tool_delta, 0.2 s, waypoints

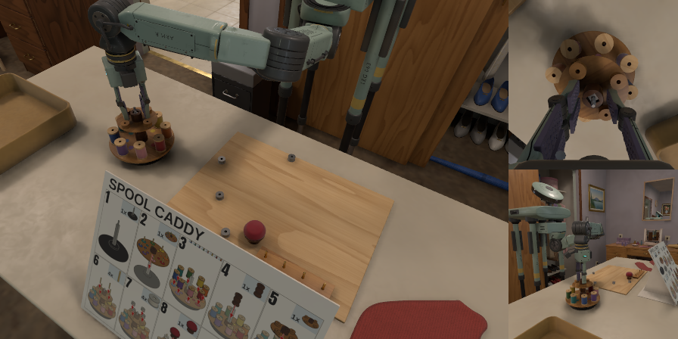R -279 577 725, 0 100 0, -90 0 -44, 37. Base. Camera 709, 4 73 68, 100 -5 0

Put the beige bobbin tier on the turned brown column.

R502499496
